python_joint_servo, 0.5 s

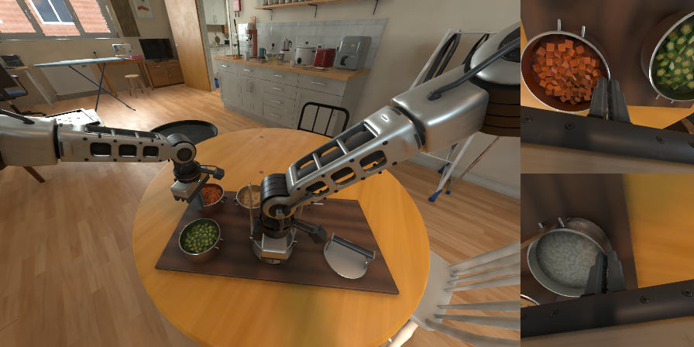R joints 111 3 -128 109 -80 49 5, 337 4 70, 2 1 -100, -100 -1 -2, 4. L joints 99 45 -120 94 95 -65 -53, 468 245 66, 0 0 -100, -99 16 0, 4. Torso joints 372. Base. Camera 125 10 496, 77 9 -63, 11 -99 0
right.servo_j([1.945, 0.044, -2.237, 1.908, -1.389, 0.858, 0.095])
right.gripper.move(0.004)
left.servo_j([1.728, 0.792, -2.100, 1.646, 1.658, -1.143, -0.923])
left.gripper.move(0.004)
torso.move(0.372)
base.move(0.000, 0.000, 0.000)

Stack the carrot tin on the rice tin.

right.servo_j([1.949, 0.047, -2.233, 1.909, -1.383, 0.861, 0.091])
right.gripper.move(0.024)
left.servo_j([1.879, 0.798, -2.082, 1.724, 1.750, -1.259, -0.855])
left.gripper.move(0.000)
